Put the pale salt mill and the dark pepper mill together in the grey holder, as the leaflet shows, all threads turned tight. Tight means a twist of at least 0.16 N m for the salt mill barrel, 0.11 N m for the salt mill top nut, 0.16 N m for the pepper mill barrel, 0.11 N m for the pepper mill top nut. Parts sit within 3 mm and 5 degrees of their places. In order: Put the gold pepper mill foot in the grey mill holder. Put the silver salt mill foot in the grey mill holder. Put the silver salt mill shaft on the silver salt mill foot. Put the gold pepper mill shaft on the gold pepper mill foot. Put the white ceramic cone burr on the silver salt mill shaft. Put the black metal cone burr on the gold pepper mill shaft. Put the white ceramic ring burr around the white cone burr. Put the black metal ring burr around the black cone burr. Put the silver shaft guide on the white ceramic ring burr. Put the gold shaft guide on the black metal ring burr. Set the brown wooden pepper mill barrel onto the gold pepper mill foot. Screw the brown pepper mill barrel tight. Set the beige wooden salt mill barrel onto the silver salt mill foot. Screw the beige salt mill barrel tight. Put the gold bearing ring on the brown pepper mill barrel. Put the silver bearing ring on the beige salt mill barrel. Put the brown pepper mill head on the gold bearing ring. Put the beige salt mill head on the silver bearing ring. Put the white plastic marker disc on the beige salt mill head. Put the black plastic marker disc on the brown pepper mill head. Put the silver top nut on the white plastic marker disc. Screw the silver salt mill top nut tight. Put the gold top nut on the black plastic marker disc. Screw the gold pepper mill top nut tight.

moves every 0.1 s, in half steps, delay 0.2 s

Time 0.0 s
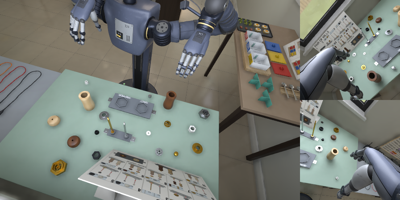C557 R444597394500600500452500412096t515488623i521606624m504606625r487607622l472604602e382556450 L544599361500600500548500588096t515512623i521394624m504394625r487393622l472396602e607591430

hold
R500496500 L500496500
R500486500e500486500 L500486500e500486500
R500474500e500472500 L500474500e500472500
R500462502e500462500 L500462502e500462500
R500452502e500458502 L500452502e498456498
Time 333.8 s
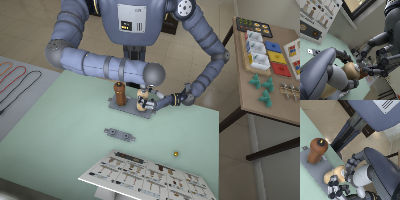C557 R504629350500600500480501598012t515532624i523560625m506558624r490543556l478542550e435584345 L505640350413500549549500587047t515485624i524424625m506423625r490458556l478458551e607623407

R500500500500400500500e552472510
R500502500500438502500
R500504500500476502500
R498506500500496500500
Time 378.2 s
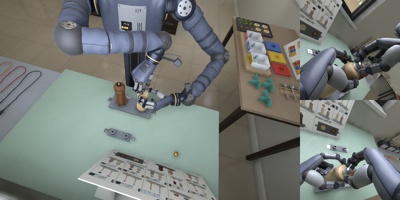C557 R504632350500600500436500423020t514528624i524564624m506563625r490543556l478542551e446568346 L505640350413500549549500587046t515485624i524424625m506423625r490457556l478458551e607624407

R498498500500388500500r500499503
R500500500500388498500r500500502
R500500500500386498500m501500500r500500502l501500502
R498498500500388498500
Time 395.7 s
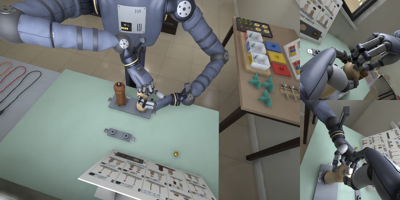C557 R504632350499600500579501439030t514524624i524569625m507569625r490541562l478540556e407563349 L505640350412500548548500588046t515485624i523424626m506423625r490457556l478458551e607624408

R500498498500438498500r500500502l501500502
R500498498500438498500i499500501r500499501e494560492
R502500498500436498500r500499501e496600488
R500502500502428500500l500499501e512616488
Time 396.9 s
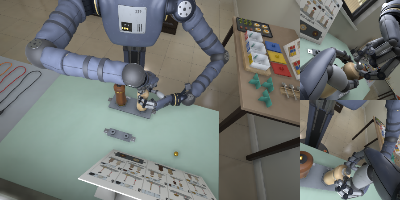C557 R505631350501600501547499588029t514525624i524569626m507569625r490540566l478539560e420586345 L505640350412499548548500588046t515485624i523424626m506423625r490457556l478458551e607624408

hold
hold
hold
R498502498
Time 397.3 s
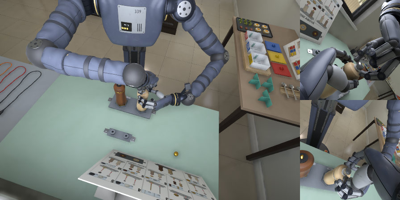C557 R504631350500600500547499589029t514525624i524569626m507569625r490540566l478539560e420585345 L505640350412500548548500588046t515485624i523424626m506423625r490457556l478458551e607624407

hold
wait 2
Rt501504500i500494500m499495500
hold
R500500500500502500500i500494500m500495500
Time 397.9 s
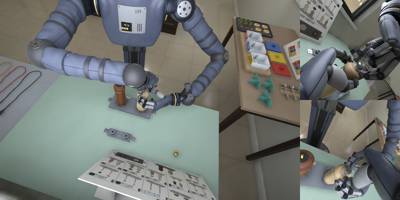C557 R504631350500600500547500588029t514525624i524569626m507569625r490540566l478539560e420586345 L505640350412500548548500588046t515485624i523424626m506423625r490457556l478458551e607624408

Rt500503501i500494500m500495500
R500500500500502500500t500503501i500494500m500495500
R500500500500502500500t500504500i500494500m500495500
R500500500500504500500i500499499m500495500
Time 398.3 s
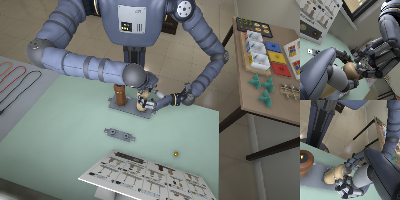C557 R504631350500600500547500588019t515529624i524562626m506563625r490540566l478539560e420586345 L505640350412500548548500588046t515485624i523424626m506423625r490457556l478458551e607624408

R500500500500508500500i499496499m500499500
R498500500500526500500t501510498i499493498m500497498r500500499l500501499e474494504
R498500500500546500500t501516495i498490497m500494496r500500497l501500497
R498500500500556500500t502517495
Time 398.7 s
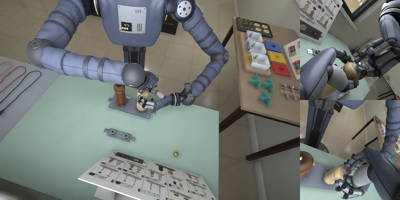C557 R504631350500600500550500586015t515530625i524560626m506559626r490540566l478539560e419586345 L505640350412500548548500588046t515485624i523424626m506423625r490457556l478458551e607624408

R500500500500554500500t503517495i498490497m499493497r500500497l501501497e454486510
R500498500500534500500t504517495i498490497r500500497l501501497
Rt506517495m499492497
R502500500500502498500t507518494i497490496r500500497l500500498
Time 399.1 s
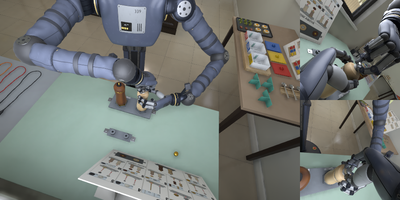C557 R504631350500600500578500563012t512532624i524558626m506559625r490540563l479539557e410584347 L505640350412500548548500588046t515485624i523424626m506423625r490457556l478458551e607624408

Rt507519494m500491496r500500497l500500498
Rl500500498
R500500500498504500500t508522492i497488495m500490495r500501498l500501498
R500500500500526502500t509530487i496484493m500487493r500501498
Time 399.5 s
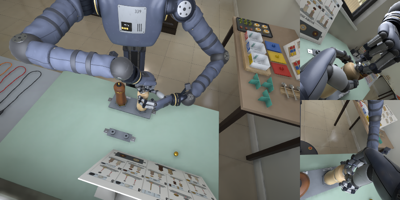C557 R504631350501600500581499558011t512532624i525557626m506559625r490540560l479540554e409583347 L505640350412500548548500588046t515485624i523424626m506423625r490457556l478458551e607624407

R500500498500550502500l500501499
R500498498500562500500t510531486i496484493r500501499l500501499
R500498500500560498500m498486493
R500498500500540498500t514530487m498485493r499501499e484474506
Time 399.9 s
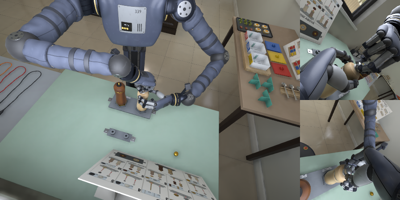C557 R504632350500600500591500543010t511533624i525557626m507559625r490541557l479541552e406581348 L505640350412499548548500588046t515485624i523424626m506423625r490457556l478458551e607624407

Rm498484492r499501499
Rt517530487
hold
Rt514523491i497489495m498487494 Lt503476495i499512498m499514496
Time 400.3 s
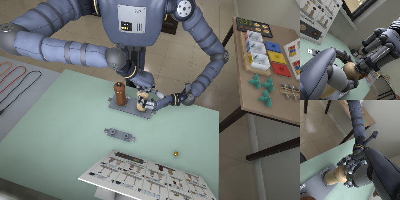C557 R504631351501600500599499515009t508534623i525555625m507560625r490542557l478542551e401577349 L505640350413500549549500587046t515485624i523424626m506423625r490457556l478458551e607624407

Rt505508498i499496498m499496498 L500502500500500500500t501492499i500504499m500505499
R500500498500500502500t499499500i500501500m500501500 L500502500498500500500t500501500i500499500m500499500e496508506
R500500498500498502500t500498500i500502500m500502500 Lt500502500i499498500m500498500e496510508
Rt500497500i500503500m500503500 L500500502502498498500t499503500i499497500m500497500
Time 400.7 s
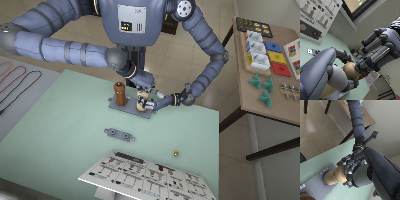C557 R504631350501600500599499515009t509534624i526555625m508560625r490542556l478542551e401577349 L505640350413499549549500587047t515485624i524424626m506422625r490457556l478458551e607624407

R500500500500498500500t501496500i500504500m500504500 Lt499504500i499496500m500496500e498508508
R500498500500500500500t504489500i498514500m500511500r500500503l501498502 L500500500500500500500t500511500i500488500m500488500r500502503l500502504
R500492502500512500500t505491500i498515499m499508500r500499504l501497503 Lt500513500i500483499m500485500r500503504l500501503e492512506
R500484502500524500500t505494500i498510500r500500505l500498505 L502498498i500488500m500490500r500502507l501502506
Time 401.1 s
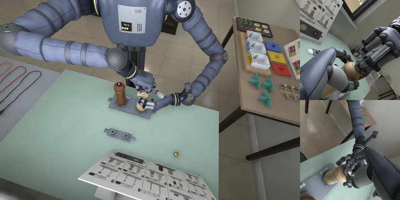C557 R504631350500600500599500517016t508530624i526560625m508563625r490542556l478542551e402577349 L505640350412500548548500588054t515489624i523420626m506419625r490457556l478458551e607626409

R498480502500530500500t504499500i499502500r500500504l500499504 L510498494t500505500r500500504l501500503e494510510
R500480502500532500500t502500501r500500504 L524498486r500500503l500500503e494512512
R500482500500532500500r500500502l501500502 L538500478i500501500r500500502l500500502e492514512
R500480500500532500500r500500502 L548500472r500500502e496508506
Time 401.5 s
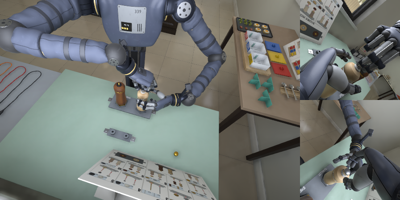C557 R504628350500600500600500502035t513522624i524573625m507571625r490542561l478539556e401573350 L506640349412500548548500588081t515501624i523405625m506406625r490459562l479460556e605628410

R500480500498532500500r500500502l501500502 L548502474r500500502
R500480500500532500500l500500502 L540500478r500500502l501500501e498500500
R500480500500532500500r500499501 L522498486e496502500
R500482500500530500500r500499501 L506500496e498502500
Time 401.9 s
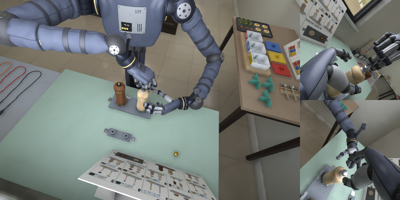C557 R504624350500600500598500479035t514522625i524571625m507571625r490542564l479539558e400568350 L515640344412500548548500588080t515501624i523406626m506406625r490459564l478460558e605630412

R500490502500518500500 Ll500501501e500502500
hold
R500498500
R500498500500500500500
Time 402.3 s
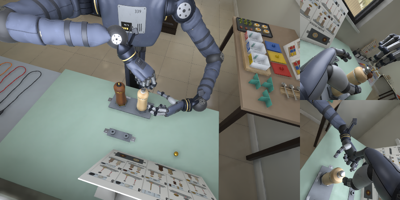C557 R504621350500600500592500460035t514522625i524571625m507571625r490541566l478539559e402565350 L518640342413500548548500587080t515501624i523406626m506406625r490459566l479461559e604630412

hold
hold
hold
hold
hold
